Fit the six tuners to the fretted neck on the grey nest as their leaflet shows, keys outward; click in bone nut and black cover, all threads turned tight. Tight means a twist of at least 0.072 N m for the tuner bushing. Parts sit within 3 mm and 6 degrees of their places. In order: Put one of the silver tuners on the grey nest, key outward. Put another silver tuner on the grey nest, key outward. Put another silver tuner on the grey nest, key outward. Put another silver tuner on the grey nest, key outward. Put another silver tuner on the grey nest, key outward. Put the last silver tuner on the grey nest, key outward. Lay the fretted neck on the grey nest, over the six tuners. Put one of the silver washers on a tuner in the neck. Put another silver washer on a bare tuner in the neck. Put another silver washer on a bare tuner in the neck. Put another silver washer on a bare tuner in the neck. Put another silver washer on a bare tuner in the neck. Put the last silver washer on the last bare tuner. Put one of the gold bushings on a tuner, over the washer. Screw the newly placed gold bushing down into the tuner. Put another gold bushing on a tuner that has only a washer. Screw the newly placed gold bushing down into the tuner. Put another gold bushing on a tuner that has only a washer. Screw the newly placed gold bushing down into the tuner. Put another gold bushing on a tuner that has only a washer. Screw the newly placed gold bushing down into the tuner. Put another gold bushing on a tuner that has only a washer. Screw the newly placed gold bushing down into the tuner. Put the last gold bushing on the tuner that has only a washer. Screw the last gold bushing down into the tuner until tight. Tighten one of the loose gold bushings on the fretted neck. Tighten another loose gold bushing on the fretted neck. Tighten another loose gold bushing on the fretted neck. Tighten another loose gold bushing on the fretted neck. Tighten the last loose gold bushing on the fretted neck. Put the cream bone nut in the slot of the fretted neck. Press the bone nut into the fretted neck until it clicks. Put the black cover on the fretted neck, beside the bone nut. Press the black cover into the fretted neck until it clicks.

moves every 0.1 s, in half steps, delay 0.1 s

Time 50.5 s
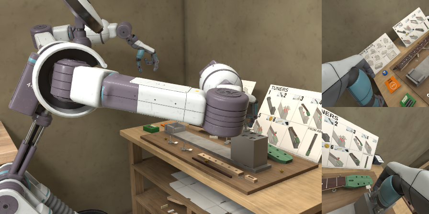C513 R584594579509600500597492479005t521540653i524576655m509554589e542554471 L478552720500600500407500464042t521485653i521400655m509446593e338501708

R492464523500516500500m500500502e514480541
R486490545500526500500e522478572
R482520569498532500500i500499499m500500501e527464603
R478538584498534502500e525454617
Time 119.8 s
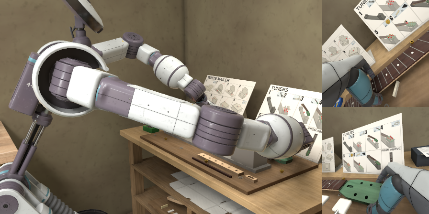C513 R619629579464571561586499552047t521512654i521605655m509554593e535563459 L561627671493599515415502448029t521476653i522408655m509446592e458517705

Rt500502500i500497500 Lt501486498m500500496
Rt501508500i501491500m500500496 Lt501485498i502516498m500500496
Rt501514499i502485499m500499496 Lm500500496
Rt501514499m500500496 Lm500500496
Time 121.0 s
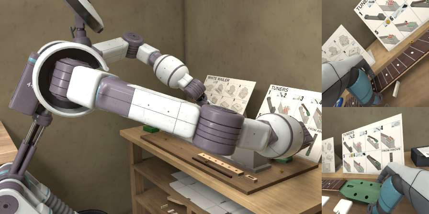C513 R619627579464571561586499552043t521515653i521602655m509554581e535563459 L561626671493599515415502448028t522475653i522409655m509445580e457516705

R498452498496500498500m500501498e505464490 L498466500496500498500
R500434500494500495500e505450488 L498458500494500495500
R500418500492500495500e507438489 L498452500492500495500
R500408500490498495500e505432488 L500450500490500495500
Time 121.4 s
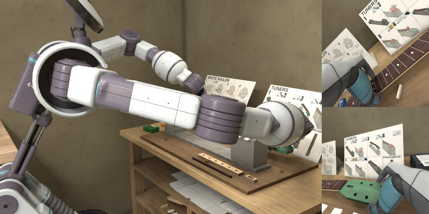C513 R619616579466573559586499551044t521515653i521602655m509555578e536555457 L561619671495599512415502448029t522476653i522409655m509444578e454513706

R498410500490498495500e503434490 L498450500490500495500
R494410497491500493500e501434488 L494452495490500495500
R487412493491500493500e494436481 L489450491491500493500
R471424485490500495500e486444473 L471458483492500495500e460490516
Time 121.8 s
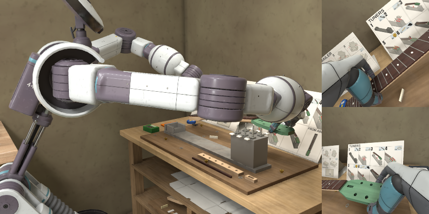C513 R619597579469579553586498552044t521515653i521602655m509555578e536541454 L561609670499600505415502448029t522476653i522409655m509444578e448510709

R458434480492500497500e481452462 L458462478494500495500e462496519
R444456473e472468451 L444478471496500498500
R439468468498498498500e469474449 L441480468496500498500
R433486464 L433492466
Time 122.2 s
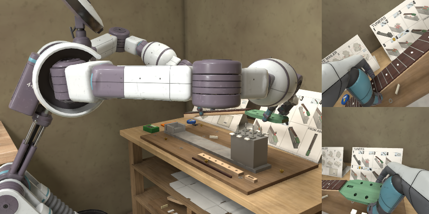C513 R609585574471582550586499552044t521515653i521602655m509555578e532530446 L551603665502600502415503448029t522476653i522409655m509444578e440508713

R433494464 L433496466
R433502466500500502500 L431502466
R437498466 L437498468e473502510
R446502473e469494463 L448502475e481506506
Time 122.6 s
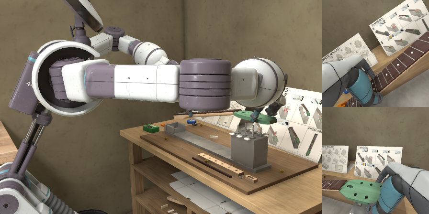C513 R595584567472582550586498552044t521515653i521602655m509555578e524529434 L537602657503600501415503447029t522476653i522409655m509444578e433507716

R462510480 L460510480e492512503
R483514490 L481516490e500510502
R494528495 L494526497
R500516500 L500516502
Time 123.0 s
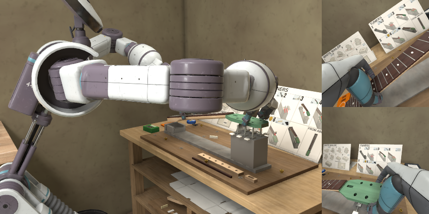C513 R587587563471582550585498552044t521515653i521602655m509555578e519528428 L530605654502600501415502447029t522476653i522409655m509444578e430510717

R500508498
L498496500
hold
L500498500
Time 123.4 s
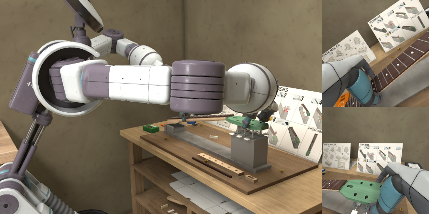C513 R587589563471582549585499552044t521515653i521602655m509555578e519529428 L530606654502600501415502447029t522476653i522409655m509444578e430510717

R502500498 L504498500
R500502496502502502500 L506496501502502502500
R500502496 L504496500
R500502496 L500498500
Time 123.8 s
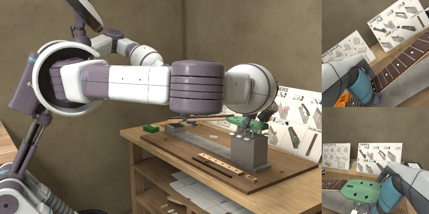C513 R588589563471581550586499551044t521515653i521602655m509555578e519529428 L531606654501600501414501448029t522476653i522409655m509444578e431510717

R500502498 L498502500
R500504500 L500502502
R500506500 L500502502
R500506498 L500500500502500500500
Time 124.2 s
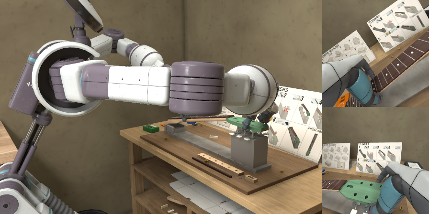C513 R588590563471581550586499551044t521515653i521602655m509555578e519529428 L531607654501600501414501448029t522476653i522409655m509444578e432510717

L498500500t499485497
hold
hold
hold
R500500500 L500500502
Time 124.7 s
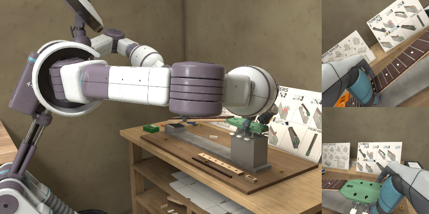C513 R588591563471581550586499551044t522515653i521602655m509555578e519530428 L531607654501600502414502448029t522475653i522409655m509444578e432510716

hold
R500502500 L502502502
L502502502
R500500498 L498502500
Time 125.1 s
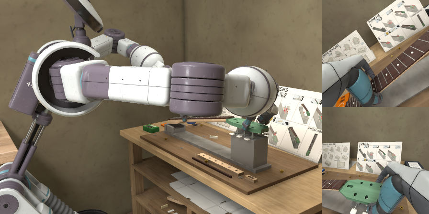C513 R587592563471581550586499551044t522515653i521602655m509555578e519530428 L531608654501600502414502448029t521475653i522409655m509444578e432510716

R500500498 L494502497
R500502498 L498502500
L502502502498500500500
R502500500 L500504500
